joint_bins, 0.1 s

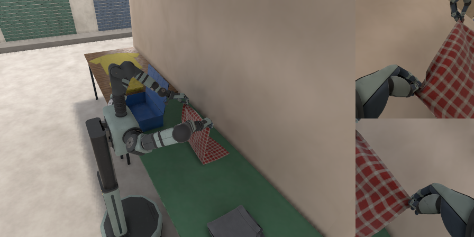R joints 140 41 34 123 13 39 -43, 576 -154 382, 54 13 -83, 80 20 56, 0, tips 17 45 101, 19 51 107, 4 41 103, -10 39 102. L joints 144 41 20 119 -9 24 -57, 575 156 380, 50 -25 -83, -75 36 -56, 0, tips 10 -45 101, 17 -45 105, 2 -48 106, -11 -41 102. Torso joints 838. Base. Camera -157 -1123 1330, 37 71 -59, 89 -45 2

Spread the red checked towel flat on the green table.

128 128 128 128 128 128 128 0 128 128 128 127 127 127 128 128 128 128 128 128 128 128 128 128 128 128 128 0 128 128 128 128 128 128 128 128 128 128 128 128 128 128 128 128
